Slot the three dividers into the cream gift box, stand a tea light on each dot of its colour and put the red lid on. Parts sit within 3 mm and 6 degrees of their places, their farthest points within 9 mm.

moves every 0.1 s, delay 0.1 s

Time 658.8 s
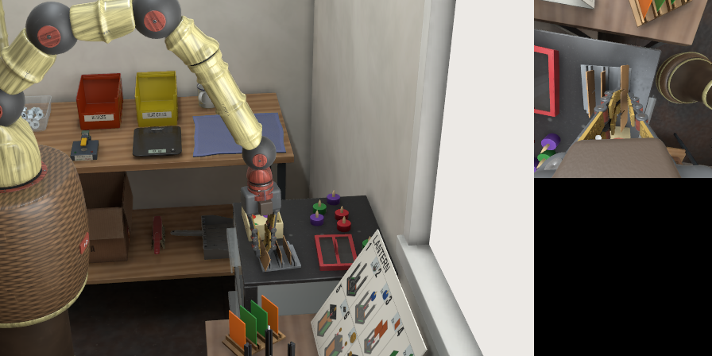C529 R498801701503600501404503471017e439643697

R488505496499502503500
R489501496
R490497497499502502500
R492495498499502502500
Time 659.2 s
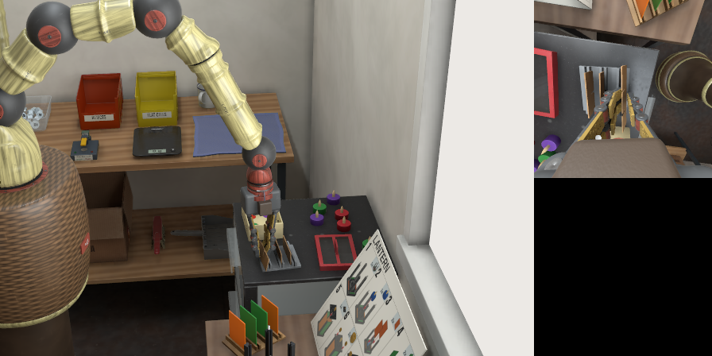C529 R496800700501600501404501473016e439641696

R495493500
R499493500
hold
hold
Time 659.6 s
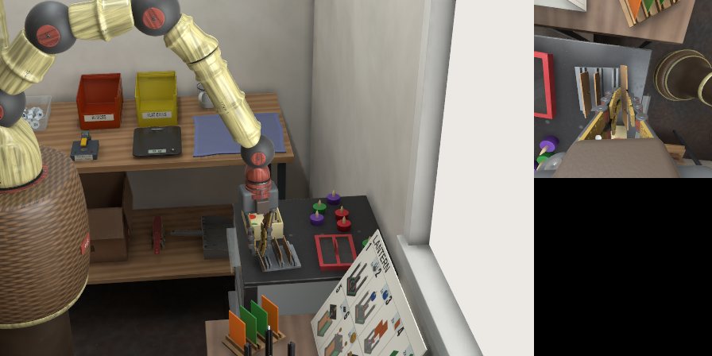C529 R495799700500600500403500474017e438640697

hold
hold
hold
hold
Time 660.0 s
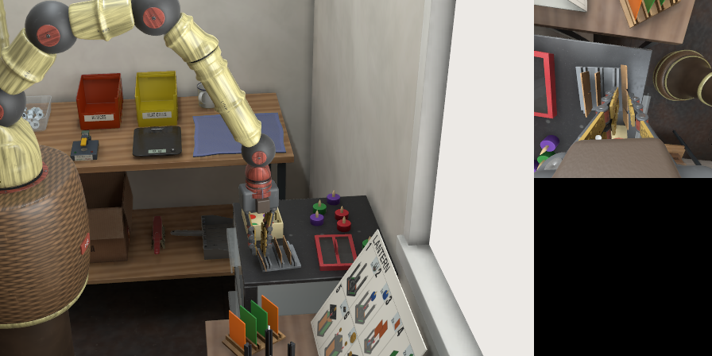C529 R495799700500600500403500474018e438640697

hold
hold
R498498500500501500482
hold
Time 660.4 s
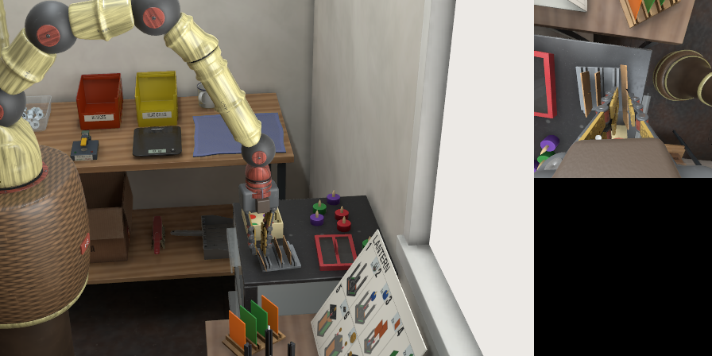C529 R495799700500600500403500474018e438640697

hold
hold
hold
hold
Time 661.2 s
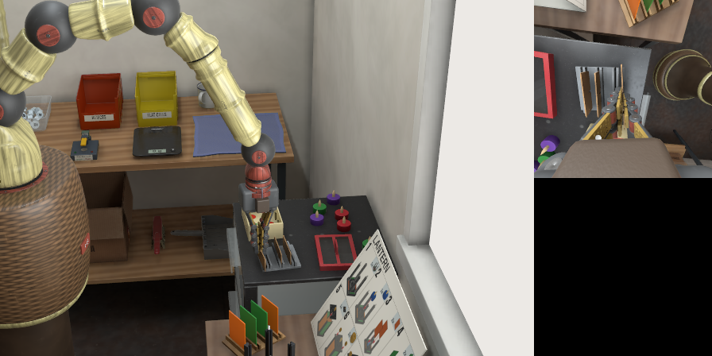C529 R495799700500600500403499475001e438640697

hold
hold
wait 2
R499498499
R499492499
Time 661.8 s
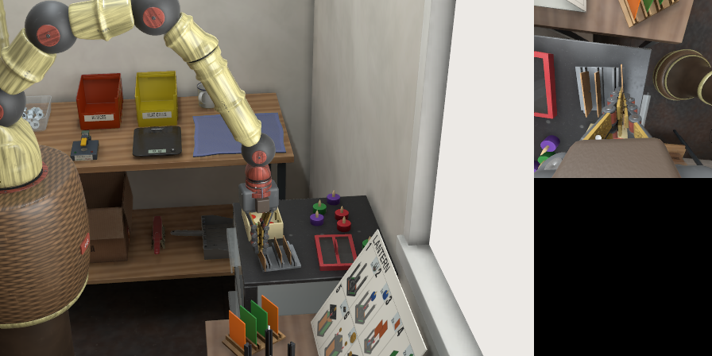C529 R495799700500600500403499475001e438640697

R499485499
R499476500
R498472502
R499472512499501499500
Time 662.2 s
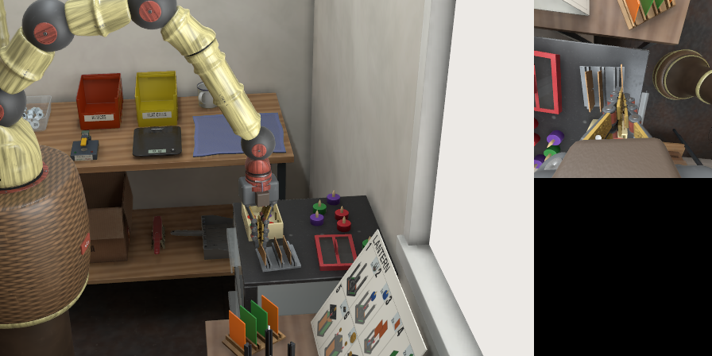C529 R495791701500600500403500475001e435635697

R500476525498502499500
R500484540497503500500
R500492551497503500500
R500498556496504500500
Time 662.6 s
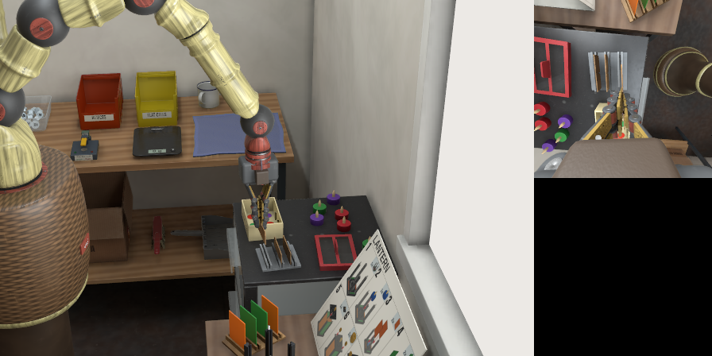C529 R496785715501600496402500478001e432631707

R501499555496504499500
R500498549497504499500
R500498540498503499500
R499498527499502499500
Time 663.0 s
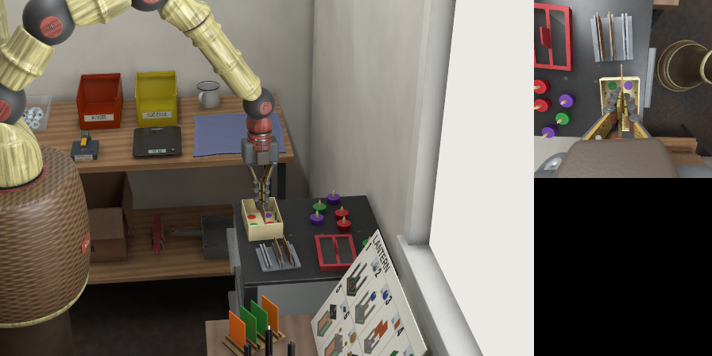C529 R497785735501599490401499484001e431635720

R500497516
R498498507
hold
hold
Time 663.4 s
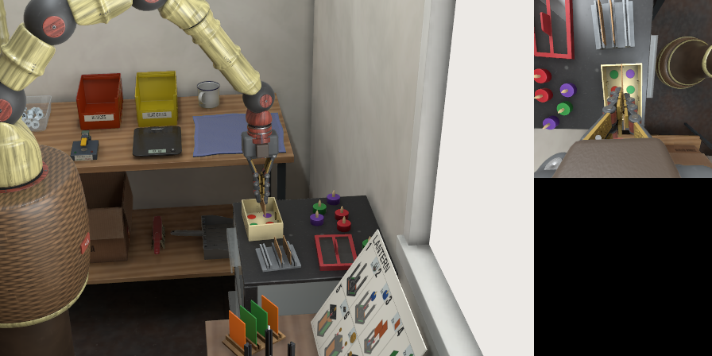C529 R497785740502599490401500484001e431635723

hold
R500502499500501500500
R500505498
R500507498
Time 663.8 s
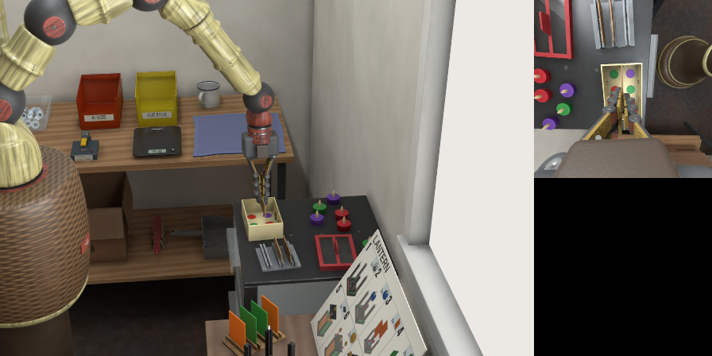C529 R497786740501599490401500485001e432636723

R499505500
R498503501
R497502502
R498502501501500500500
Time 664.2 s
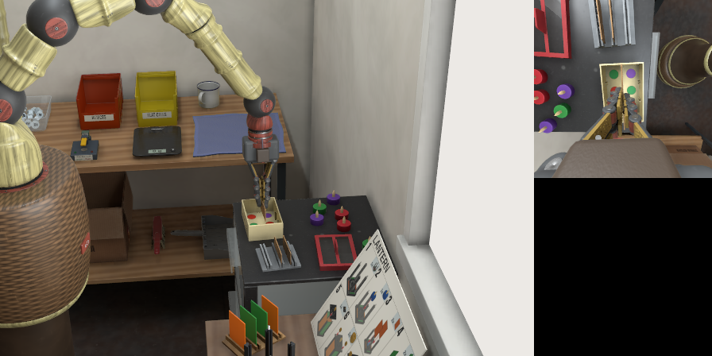C529 R497788741501599490401500485001e432638724

R499504500503500500500
R500507497506500501500
R500510496508500501500
R499513496507500501500
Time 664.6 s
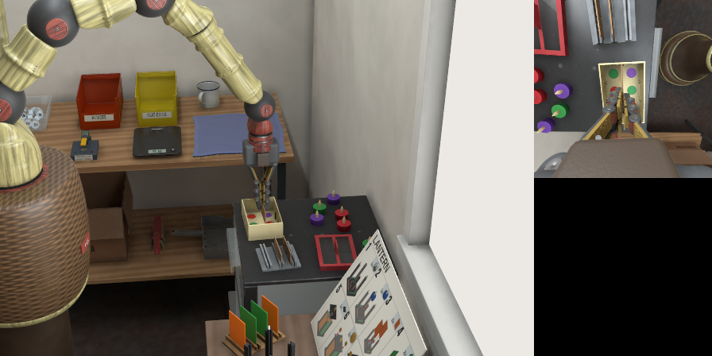C529 R497791740500600496401500485001e434639721

R498516497504500500500
R498518498
R498518499
R498518499
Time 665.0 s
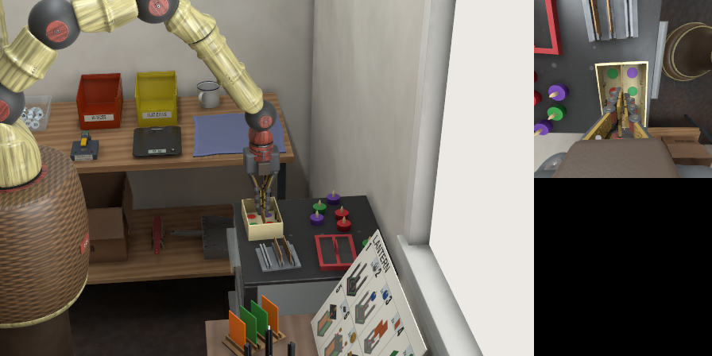C529 R497796740500600500401500485001e436643720

R499514499
hold
hold
R498503499
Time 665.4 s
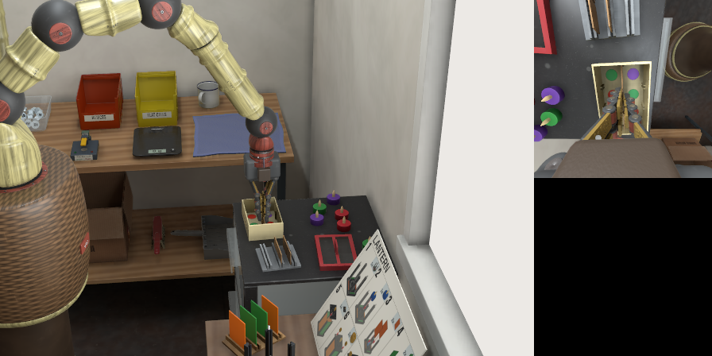C529 R498799740500600500401500485001e437645720

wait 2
R498503499500500500510
R498503499500500500504
R498499499
R498491499
R498480499
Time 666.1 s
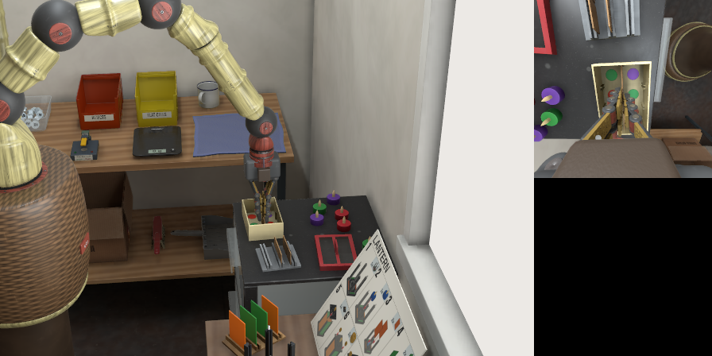C529 R497799740500600500401500485009e437645720

R498466499
R502466489
R510477472500499500500
R517491456500498501500
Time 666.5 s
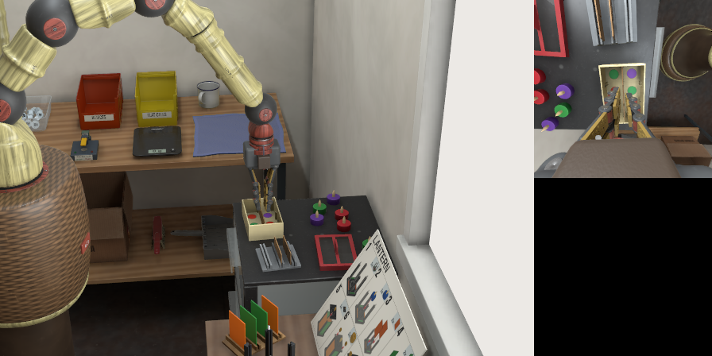C529 R499788736501600500401501485010e434637716

R522498448
R522501447500498500500
R520502448500498500500
R518500454500498499500
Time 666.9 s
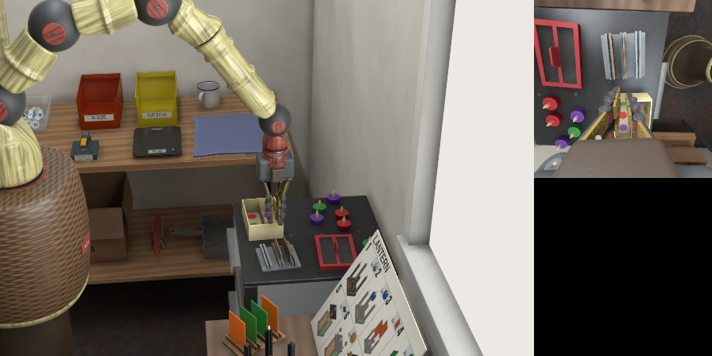C529 R508789715499600500402500482010e438640704

R515499460499498499500
R511499470
R507499480
R504499489
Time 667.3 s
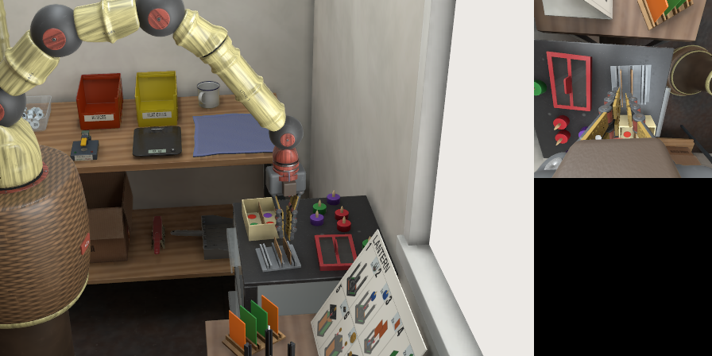C529 R513789702500600500402500480010e441642697

hold
hold
hold
hold
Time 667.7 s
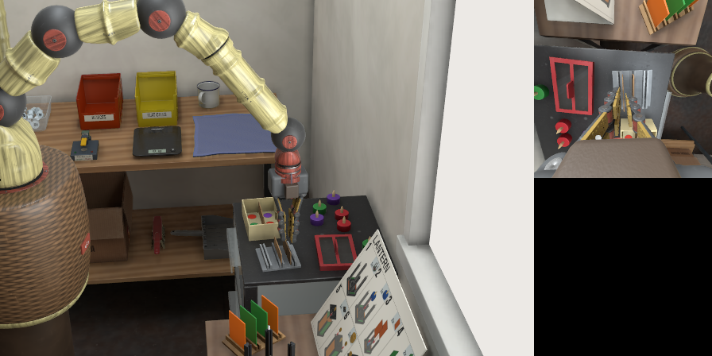C529 R513789701500600499402500480010e441642697

R498502500
R498507500
R498513500
R499515500
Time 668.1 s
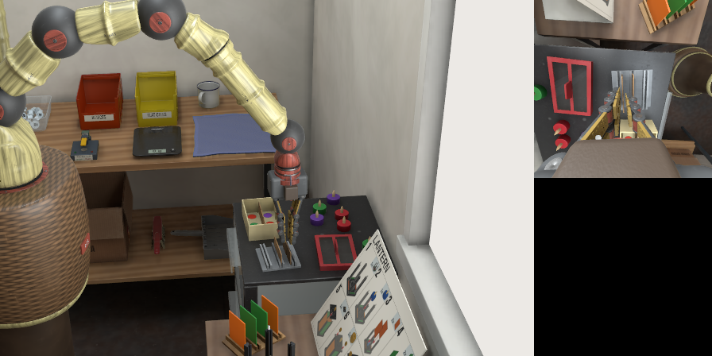C529 R513792701500600499402500480010e442644697

R499512499
R499507499
R499501499
hold
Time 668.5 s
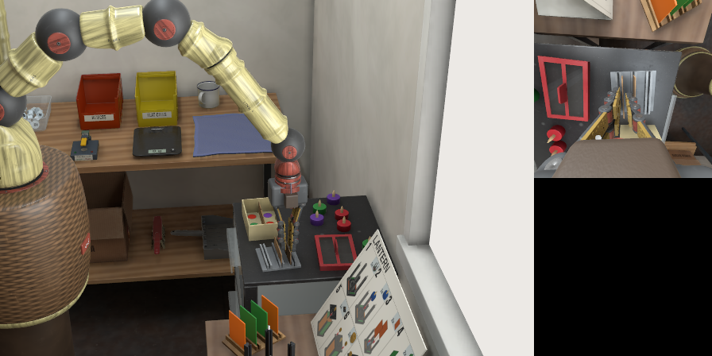C529 R513796701500600499402500480010e443647697

hold
hold
hold
R499498499501500500490
hold
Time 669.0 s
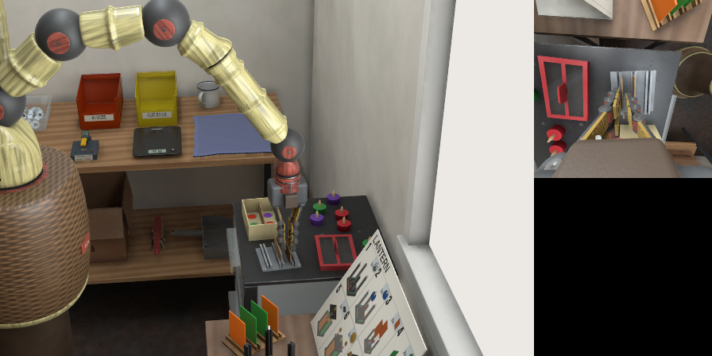C529 R513796702500600499402500480010e443647697

hold
hold
hold
hold
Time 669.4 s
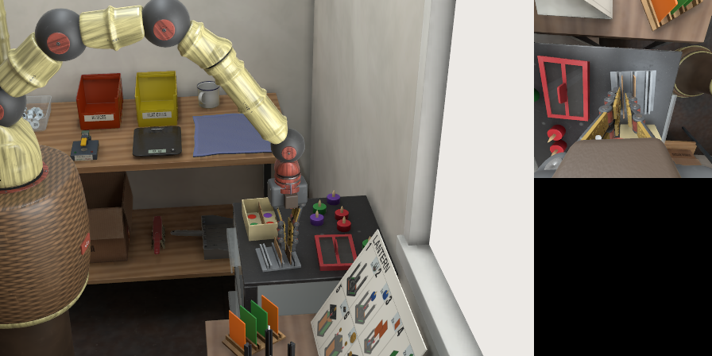C529 R513796701500600500402500480004e443647697

hold
hold
hold
hold
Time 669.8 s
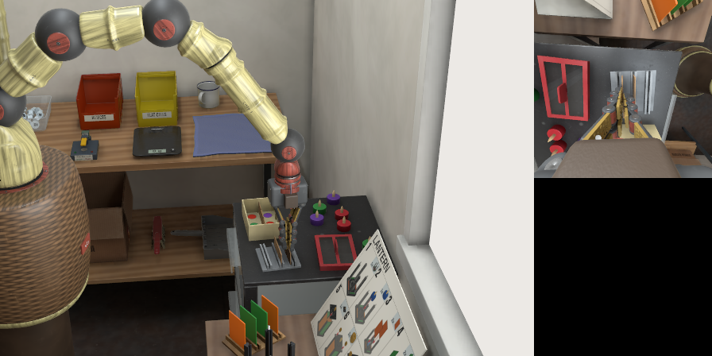C529 R513796702500600500402500480001e443647697

hold
hold
R499494499
R499487499
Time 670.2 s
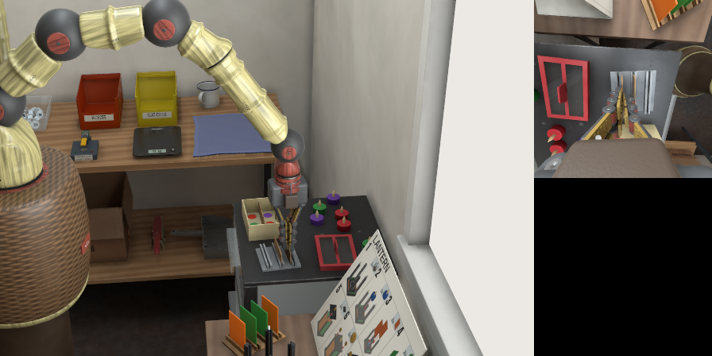C529 R513796701500600500402500480001e443647697

R498476502500498500500
R495465506499494500500
R493465511499488500500
R492476515499484500500
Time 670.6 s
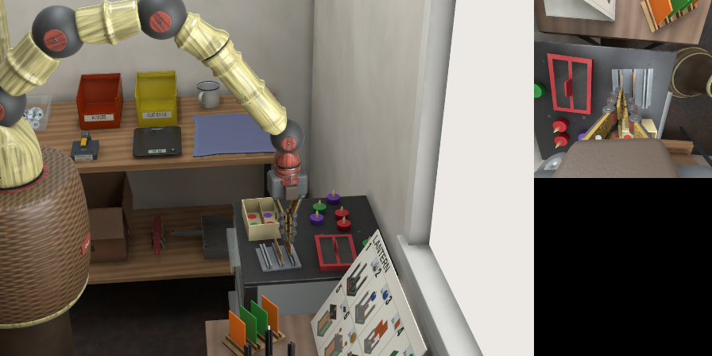C529 R513786703501600499403501475001e438638698

R490490517499482500500
R492497518498481500500
R492498518498481499500
R491499518499481499500
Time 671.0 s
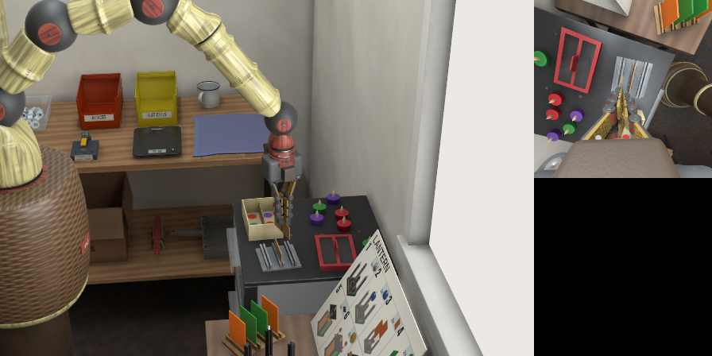C529 R510782710501600497413500451001e436636703

R490498518499481499500
R490497517499481499500
R491498518499481499500
R491499518499481499500
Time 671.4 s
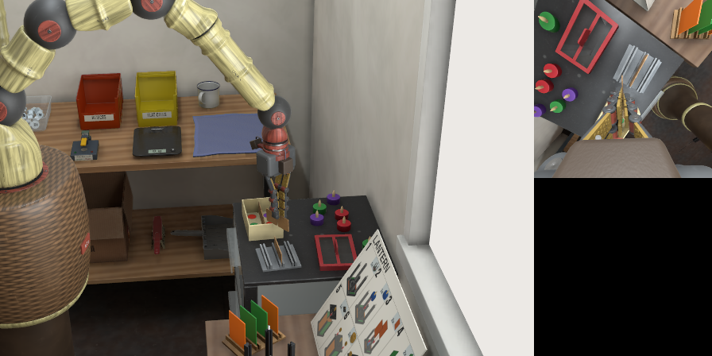C529 R507782718503600496428500430001e434634708

R491499518499481499500
R491498518500481498500
R491498518500481498500
R490498518500481499500
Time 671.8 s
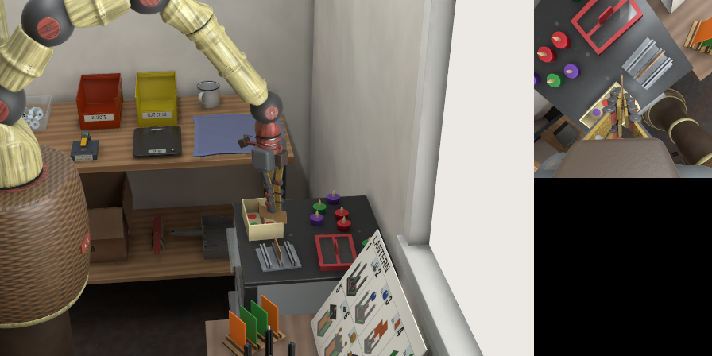C529 R504783726506600496450500414001e432632712

R491497518500480499500
R491498518500481498500
R491498518500481498500
R491499518500481498500
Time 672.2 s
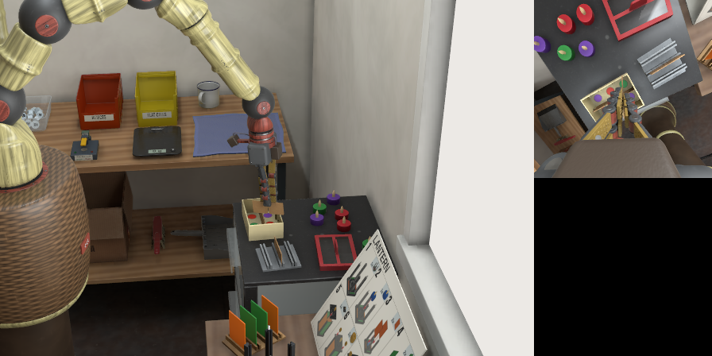C529 R501782733509600498474500403001e429631716

R492498518500481498500
R491498518500481498500
R492497516500483499500
R493498513500486499500
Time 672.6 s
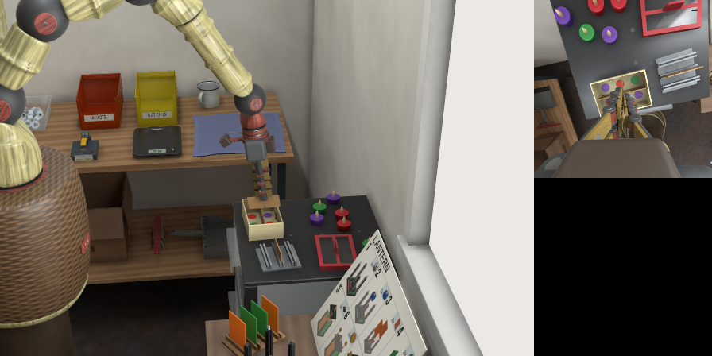C529 R497782741512599500501500400001e427630720

R495498510500489499500
R496499506500493499500
R497498503501496500500
hold
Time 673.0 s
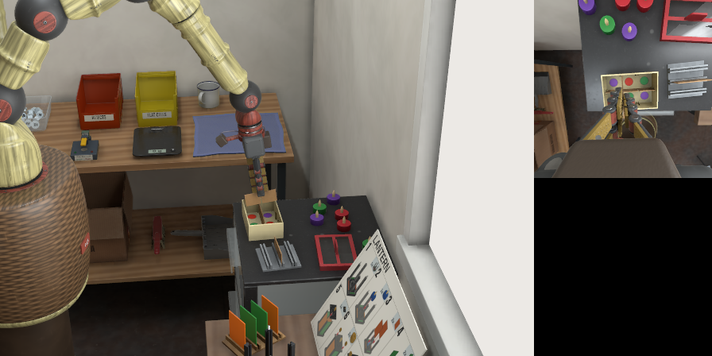C529 R496782745513599501514500401001e426630721

hold
hold
R500501500500500499500
R501504501
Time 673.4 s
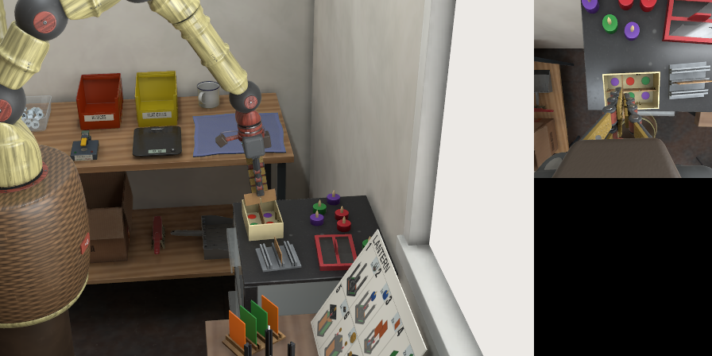C529 R496782745512599502515501401001e427630721

R500506501
R498505499
R496503498
R495502498
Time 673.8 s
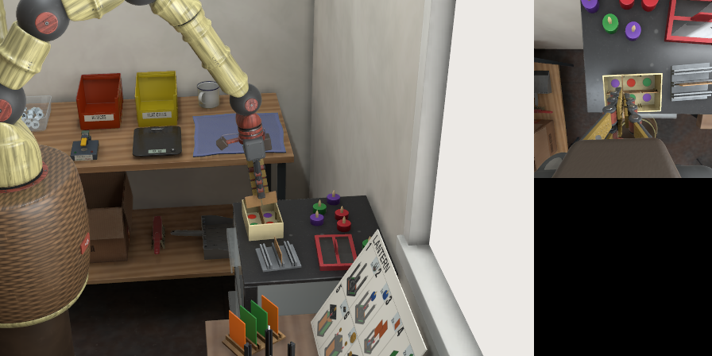C529 R496785746513599502515500401001e427632721

R497502499499500501500
R499504499499500503500
R502507500499500507500
R503510500499500510500
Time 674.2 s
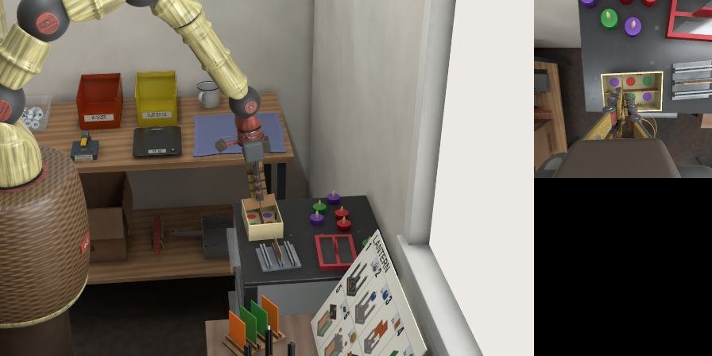C529 R496787745510599501515500401001e430635722

R503511500499500508500
R500512499499500505500
R498512499
R498508499
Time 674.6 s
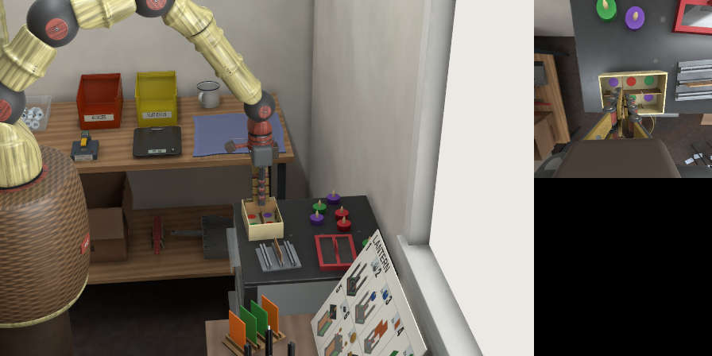C529 R497791746500600500515500401001e434640723

R498508499
hold
hold
R498501499
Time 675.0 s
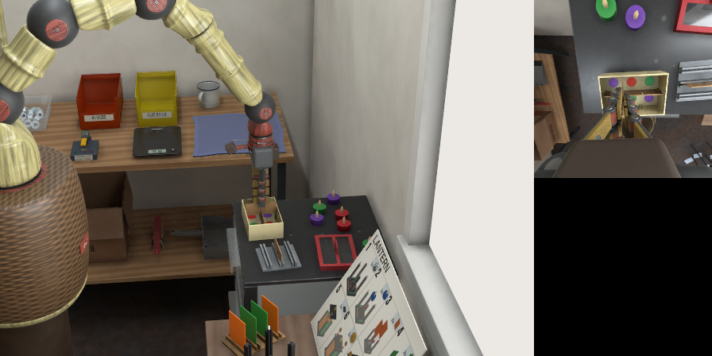C529 R497792746500600500515500401001e434641723

R498496500
R498495500500499500500
hold
R497498498
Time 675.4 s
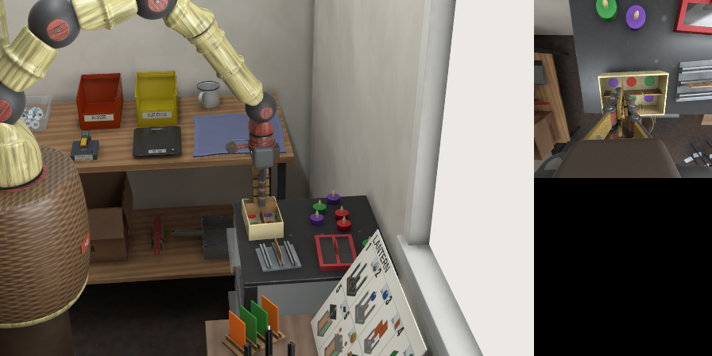C529 R497791746500600500516500401001e434640723

R498502499
R499505499
R499506499
R499507499
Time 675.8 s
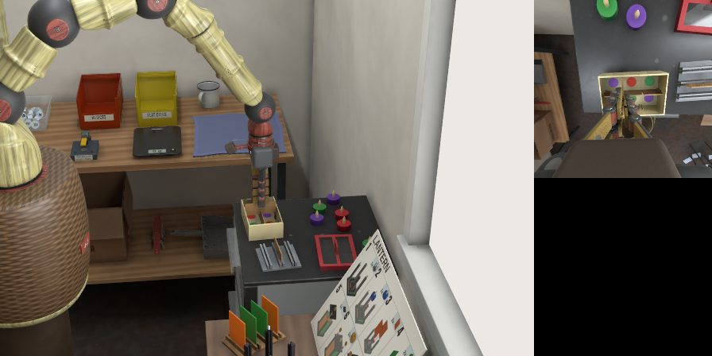C529 R497792746500600500516500401001e434641723

hold
hold
R499509499
R499511499
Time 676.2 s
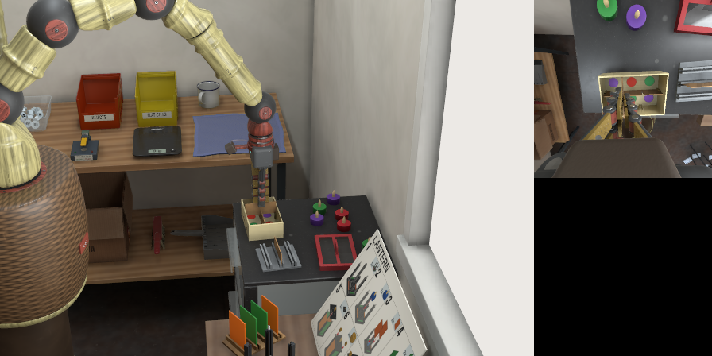C529 R497792746500600500516500401001e434641723

R499513499
R499514499
hold
hold
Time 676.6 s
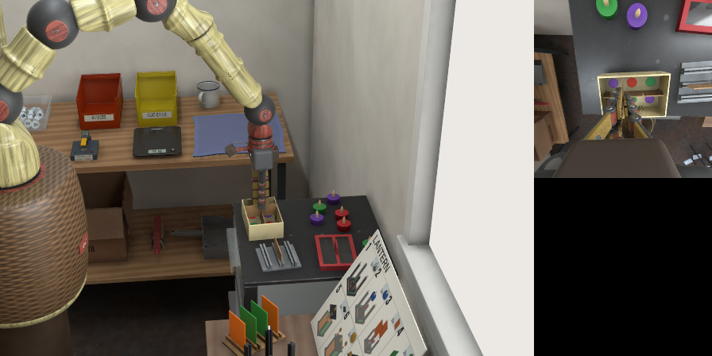C529 R497795746500600500516500401001e435643723

hold
R497503498500500499510
R497503498500500500503
R497502498
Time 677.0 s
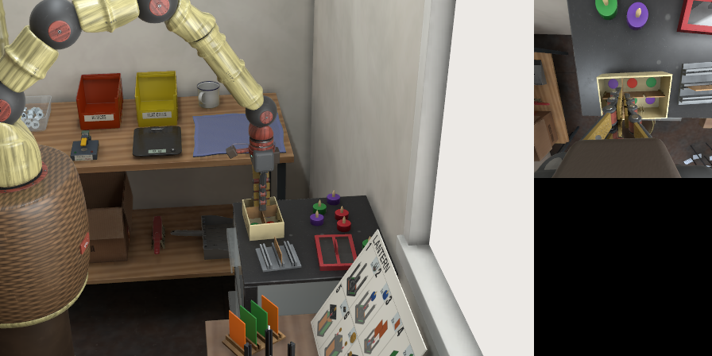C529 R497795746500600500516500401001e435643723

R497498499
R498494499
R499489498
R500487496
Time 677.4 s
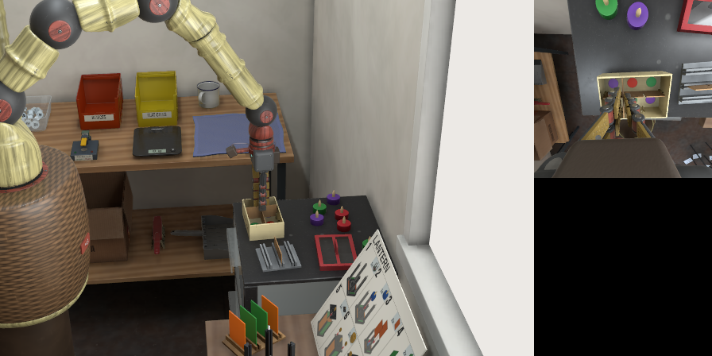C529 R497794746500600500516500401008e434641723

R499491493
R499498492
R500504494
R500507498
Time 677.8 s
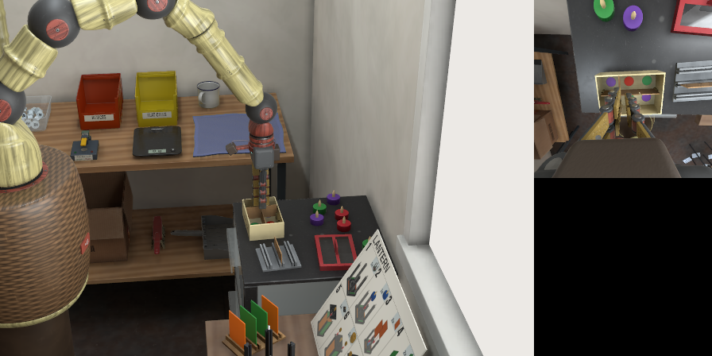C529 R497792744500600500516500401008e434641722

R499509499
R498510499
R498510499
hold
